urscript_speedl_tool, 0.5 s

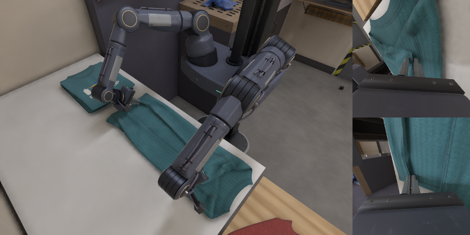R -195 730 750, 49 71 51, -48 71 -51, 2. L 85 719 329, 40 82 41, -81 52 -25, 14. Base. Camera 756, 0 75 66, 100 0 0

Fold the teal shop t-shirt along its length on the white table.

speedl(in_tool([0.000, 0.003, -0.036, -0.08, -0.01, -0.01]), a=5) # right
rq_move(214) # right
speedl(in_tool([-0.005, 0.018, -0.025, -0.12, 0.05, 0.00]), a=5) # left
rq_move(214) # left
set_base([0.000, 0.000, 0.000])
